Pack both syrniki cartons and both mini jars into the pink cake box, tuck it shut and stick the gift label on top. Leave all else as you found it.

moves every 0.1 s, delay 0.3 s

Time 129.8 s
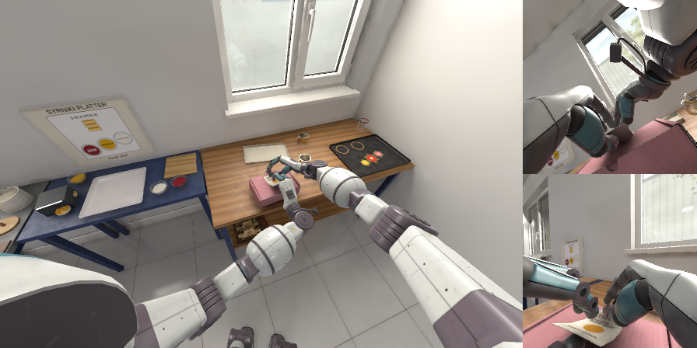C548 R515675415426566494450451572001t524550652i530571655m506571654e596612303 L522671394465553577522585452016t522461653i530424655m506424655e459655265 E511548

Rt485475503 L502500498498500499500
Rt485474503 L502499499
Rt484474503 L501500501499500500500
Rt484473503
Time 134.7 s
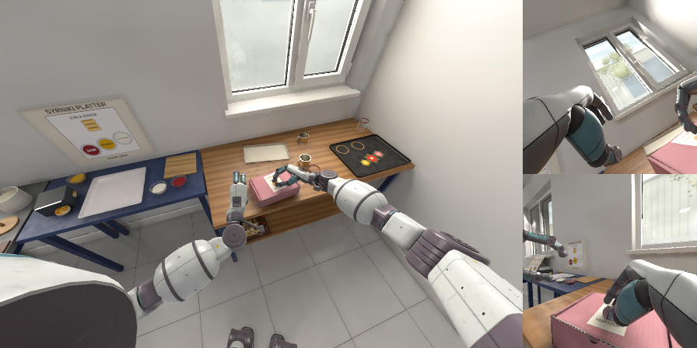C548 R522674397426567495451451573004t521546653i530571655m506571654e615614287 L478653375493550586504587450060t521482653i530402655m506402655e391644244 E511548

L500501500
L500502499
hold
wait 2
R503509496
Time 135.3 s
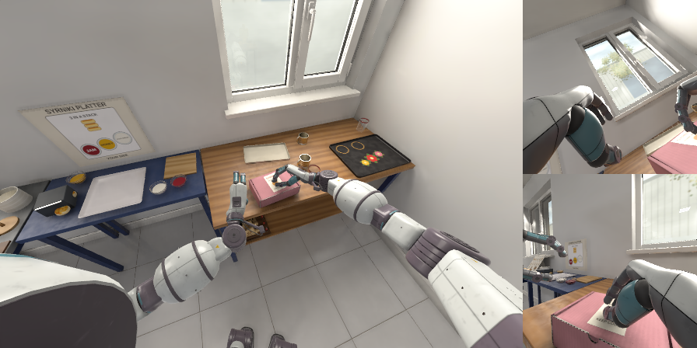C548 R522675397426567495451451573004t521546653i530571655m506571654e615614287 L478653375493550586505587450060t521482653i530402655m506402655e391644244 E511548

R504509494
R504509493498501499500
R504509493t493478503
R504509493
R503509494
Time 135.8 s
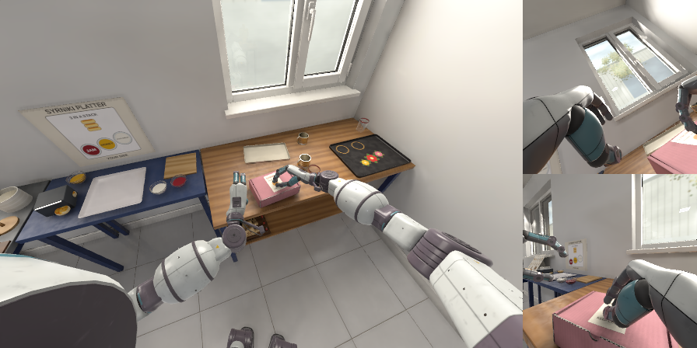C548 R523675396426567495452452573003t522547653i530571655m506571654e617614286 L478653375493550586505587450060t521482653i530402655m506402655e391644244 E511548

R503509495
hold
hold
hold
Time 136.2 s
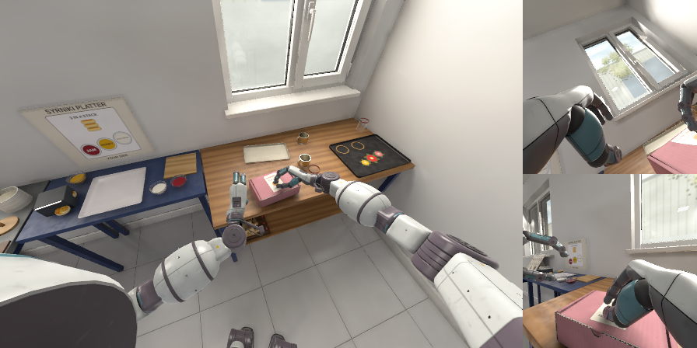C548 R524675395426567494452452574003t522547653i530571655m506571654e618614284 L478653375493550586504587450060t521482653i530402655m506402655e391644244 E511548

R501495497t493473503i500504500m500504500 Lt500502500i500497500m500498500
R503482499t493467502i500508500m500508500 Lt500505500i500495500m500495500
R511475506t495467500i500511500m500511500 Li500495500
R520474513t500484498i500511500m500511500
R530477521t505504499i500511500m500511500
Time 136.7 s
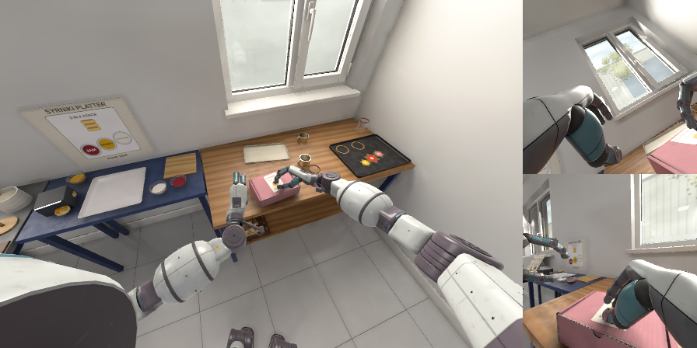C548 R524671394426567494452453574027t517527655i530574655m506574654e621611284 L478653374493550586504586450064t521484653i530400655m506400655e391644243 E511548

R537481526t505510499i500511500m500511500
R540482529t504507499i500511500m500511500
R541482529t502498499i500511500m500511500
R540483529t501492500i500511500m500511500
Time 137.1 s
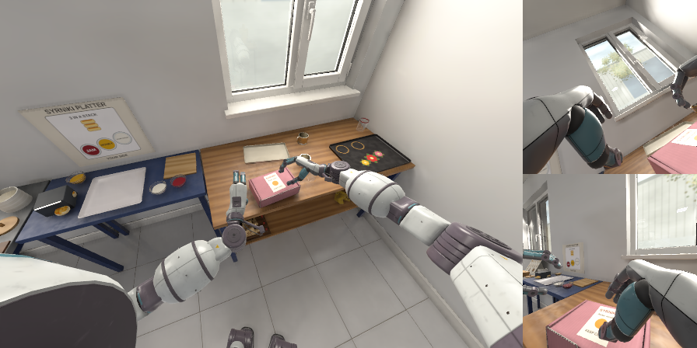C548 R536661402426567494452453574050t519518654i530588655m506588654e624604288 L478653375493550586504587450069t521487653i530397655m506397655e391644243 E511548

R538484527i500508500m500508500
R523490516
R507498505
R500502500 L500501499
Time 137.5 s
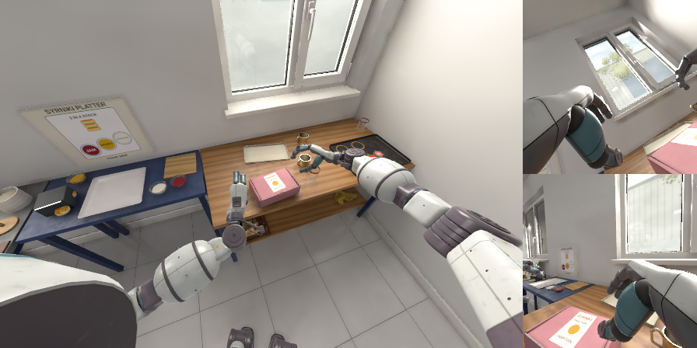C548 R553652415426567494452453574067t521514653i530601655m506602654e621598296 L478653374493550586504587450069t521487653i530397655m506397655e391644243 E511548

hold
hold
hold
R499503500
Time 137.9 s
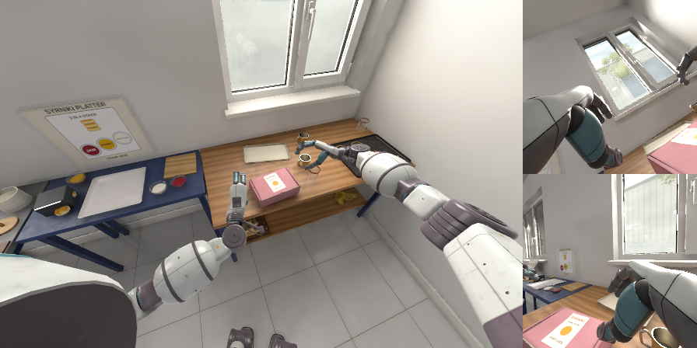C548 R555651416426567494452453574070t521513653i530603655m506603654e621597297 L478653374493550586504587450070t521487653i530397655m506397655e391644243 E511548

L500501499
R500502499
hold
L500501500
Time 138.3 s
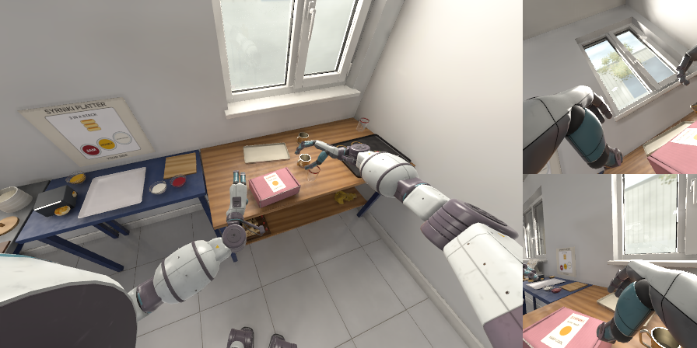C548 R555652416426567494452453574070t521513653i530603655m506603654e620597297 L478653374493550586504587450070t521487653i530397655m506397655e391644243 E511548

hold
hold
hold
hold
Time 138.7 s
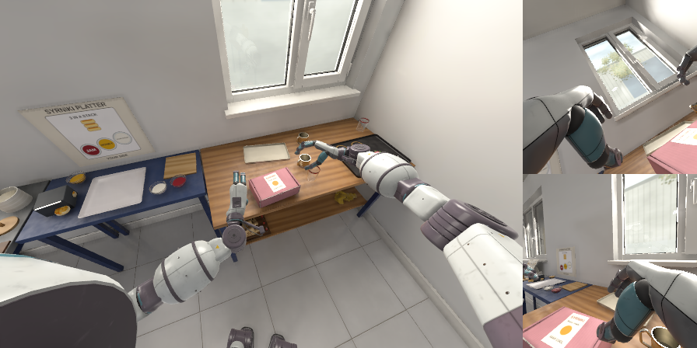C548 R555652416426567494452453574070t521513653i530603655m506603654e621597297 L478653374493550586504587450070t521487653i530397655m506397655e391644243 E511548

hold
hold
hold
hold
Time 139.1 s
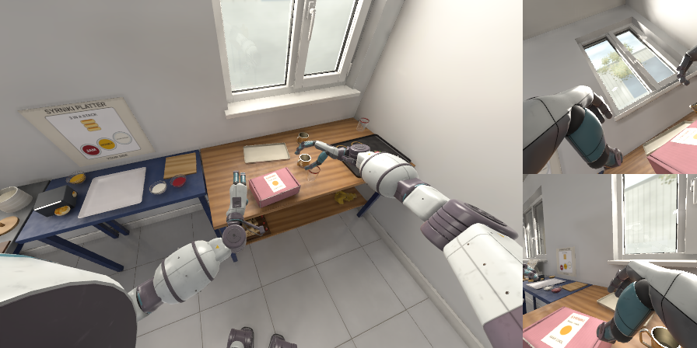C548 R555652416426567494452453574070t521513653i530603655m506603654e621597297 L478653374493550586504587450070t521487653i530397655m506397655e391644243 E511548

hold
hold
hold
hold
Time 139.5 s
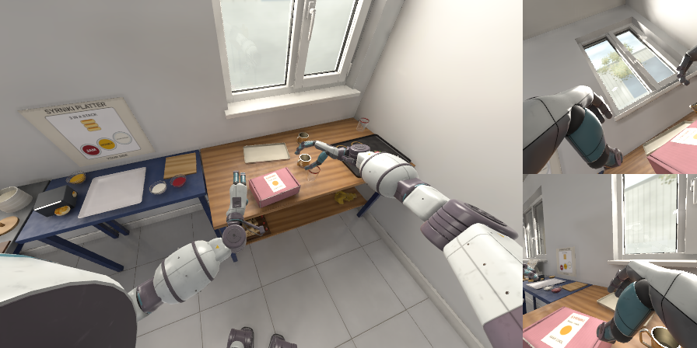C548 R555652416426567494452453574070t521513653i530603655m506603654e621597297 L478653374493550586504587450070t521487653i530397655m506397655e391644243 E511548

done
